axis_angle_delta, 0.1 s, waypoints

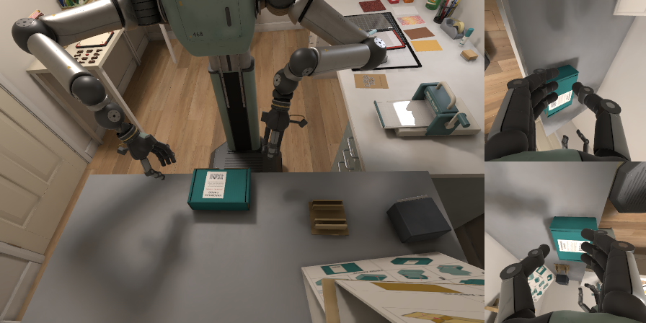R 550 -168 1001, 17 37 -91, -98 1 -18, 50, tips 0 -35 145, 23 33 147, 0 33 147, -23 33 146. L 485 192 988, 56 -21 -80, 82 0 58, 22, tips 0 20 145, 23 -19 147, 0 -19 146, -23 -19 146. Base. Camera 981 194 1666, -56 -12 -82, -5 99 -11

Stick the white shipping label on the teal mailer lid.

right position: -0.1 0.0 0.0; gripper: 5.0; thumb: 0.0 0.0 0.0; index: 0.0 0.0 0.0; middle: 0.0 0.0 0.0; ring: 0.0 0.0 0.0
left position: -0.1 -0.1 0.0; rotation: -0.02 -0.98 0.19 0.9; gripper: 2.2; thumb: 0.0 0.0 0.0; index: 0.0 0.1 -0.1; middle: 0.0 0.1 0.0; ring: 0.0 0.0 0.0
base: 0.0 0.0 0.0
